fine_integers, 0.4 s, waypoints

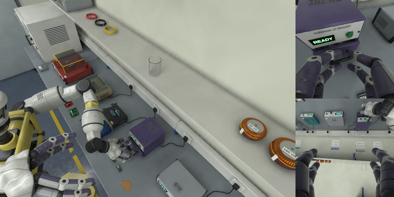R 539 -363 683, 84 23 -50, -31 95 -8, 202, tips 29 -117 235, 29 116 235, -29 116 235, -29 -116 235. L 764 -64 62, 68 7 -73, 10 -100 0, 20, tips 29 23 235, 29 -23 235, -29 -24 235, -29 23 234. Camera 733 -704 1350, 18 66 -73, 97 -26 0
53936,-36279,68304,-3715,20595,1079,20170,2948,-11660,23465,2948,11637,23472,-2948,11638,23471,-2948,-11637,23472,76376,-6364,6242,-28852,-1365,-11328,2005,2948,2295,23496,2948,-2270,23464,-2948,-2367,23463,-2948,2272,23432

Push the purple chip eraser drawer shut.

53942,-36296,68297,-3714,20596,1078,20170,2948,-11659,23465,2948,11634,23473,-2948,11634,23473,-2948,-11634,23473,77421,-5909,6229,-28851,-1346,-11353,2052,2948,2312,23501,2948,-2322,23488,-2948,-2289,23475,-2948,2306,23445
